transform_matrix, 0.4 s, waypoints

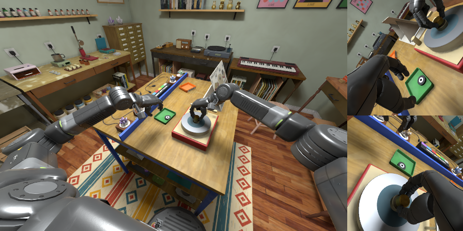R 543 69 134, 0 0 -100, 32 95 0, 21, tips 15 30 124, 24 66 125, 7 66 126, -10 41 56, -21 40 52. L 477 292 163, 31 5 -95, -83 50 -25, 44, tips 15 -17 124, 23 -77 125, 6 -76 125, -10 -40 66, -21 -39 60. Base. Camera 58 31 578, 69 25 -68, 34 -94 0
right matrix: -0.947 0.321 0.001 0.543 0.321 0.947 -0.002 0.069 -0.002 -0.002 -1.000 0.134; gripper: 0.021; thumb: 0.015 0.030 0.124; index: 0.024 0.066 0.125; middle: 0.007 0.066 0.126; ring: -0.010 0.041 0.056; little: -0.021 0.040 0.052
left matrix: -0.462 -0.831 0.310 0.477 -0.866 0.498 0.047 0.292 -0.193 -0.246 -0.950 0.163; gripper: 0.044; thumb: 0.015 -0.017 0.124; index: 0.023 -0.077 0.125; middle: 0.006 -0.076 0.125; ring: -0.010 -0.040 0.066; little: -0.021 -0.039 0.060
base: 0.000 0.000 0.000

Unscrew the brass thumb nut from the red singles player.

right matrix: -0.996 -0.095 -0.002 0.544 -0.095 0.995 0.003 0.070 0.002 0.003 -1.000 0.136; gripper: 0.006; thumb: 0.015 0.044 0.120; index: 0.023 0.059 0.123; middle: 0.006 0.058 0.123; ring: -0.011 0.043 0.056; little: -0.021 0.041 0.051
left matrix: -0.459 -0.834 0.306 0.477 -0.867 0.496 0.048 0.291 -0.192 -0.244 -0.951 0.164; gripper: 0.043; index: 0.024 -0.076 0.125; ring: -0.010 -0.040 0.065; little: -0.022 -0.039 0.059
base: -0.001 0.000 0.000
